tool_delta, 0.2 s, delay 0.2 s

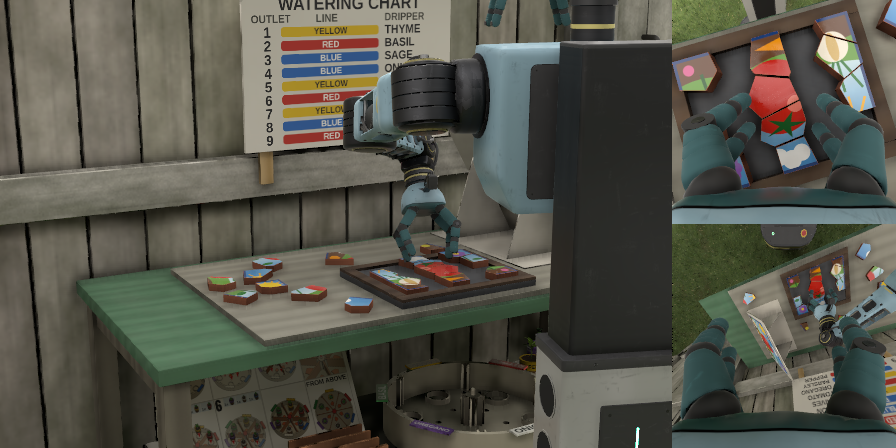R 347 41 1771, 0 100 0, -99 0 -14, 112, tips 19 -66 131, 19 66 131, -19 66 131, -19 -66 131. L 177 478 1785, 10 84 -53, -98 0 -19, 67, tips 19 41 131, 19 -42 131, -19 -42 131, -19 42 131. Base. Camera 545, 0 23 97, 100 1 0

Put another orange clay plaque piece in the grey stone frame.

R500500500 L514583492479496534482t500491500i500509500m500508500r500492500 B500500500
